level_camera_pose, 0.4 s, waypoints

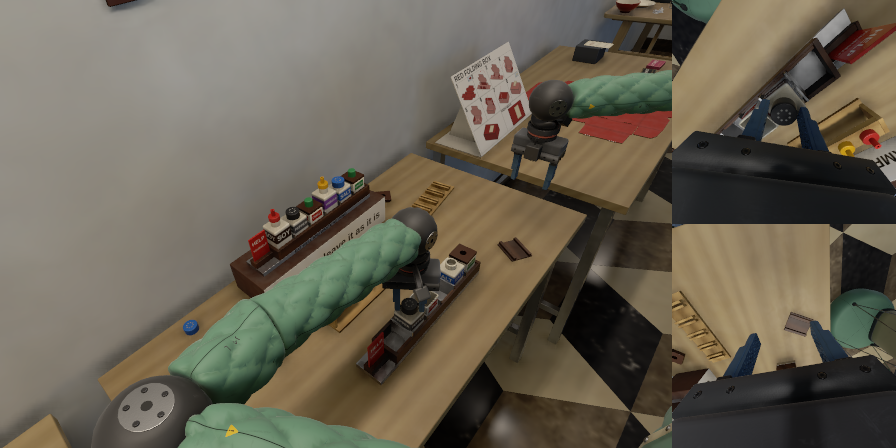R 441 625 875, 0 100 0, 74 0 -67, 70. L 95 707 562, 0 100 0, -99 0 14, 40. Camera 807, -6 64 77, 100 9 0
R610656469500600500574500433070 L524677390500600500401500514040

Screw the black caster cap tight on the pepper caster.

L524677391500600500426500432040
